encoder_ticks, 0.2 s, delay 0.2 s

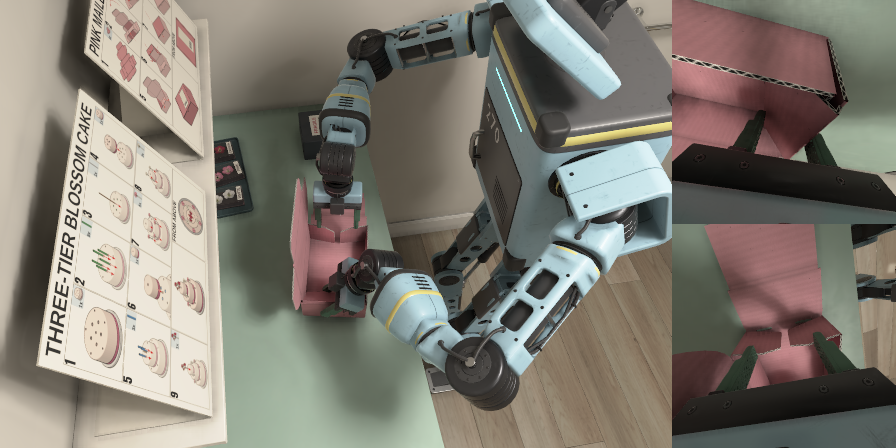R joints 75 19 -89 92 70 -79 -8, 417 -21 80, 2 11 -99, -99 13 0, 79. L joints 71 44 -97 110 31 -60 75, 460 171 49, 52 -11 -85, 17 99 -3, 51. Torso joints 519. Base. Camera 492 732 1184, -5 -56 -83, -99 10 0
2906,2259,1039,3098,2848,1148,1954,79,2858,2550,939,3303,2403,1367,2905,51,519,0,0,2048

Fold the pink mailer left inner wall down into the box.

2899,2255,1032,3082,2849,1150,1945,80,2851,2530,937,3293,2358,1311,2933,11,519,0,0,2048
